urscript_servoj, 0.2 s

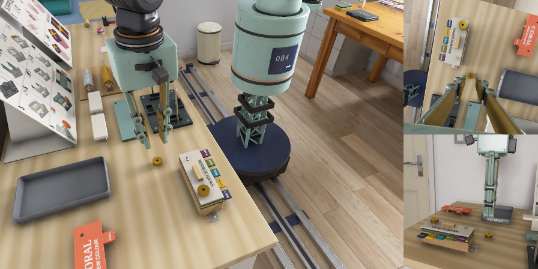R joints 56 44 107 0 28 -61, 448 -623 111, 1 -1 -100, 8 -100 1, 33. Torso joints 157. Camera 933 -697 552, -68 28 -68, 38 93 1
servoj([0.9796, 0.7692, 1.8760, 0.0021, 0.4883, -1.0627])
rq_move(207)
set_torso([0.157])

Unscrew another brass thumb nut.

servoj([0.9516, 0.7696, 1.8571, -0.0101, 0.5139, -0.7276])
